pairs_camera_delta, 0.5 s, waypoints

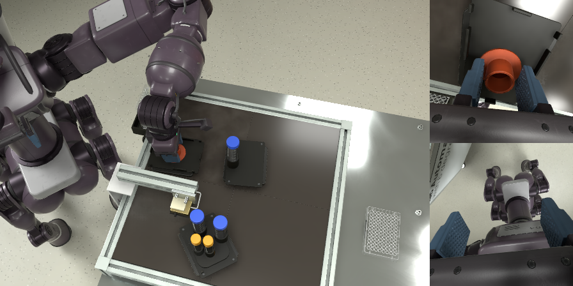R -440 14 889, 3 49 87, -86 46 -22, 94. L -108 17 1067, 12 49 86, -8 87 -48, 43. Camera 1952, -3 -49 -87

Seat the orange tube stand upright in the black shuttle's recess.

R: position x=+0 y=+0 z=+0 | L: position x=-3 y=-7 z=-12 rotation rx=-0.1 ry=-0.1 rz=+0.0 grip=+18
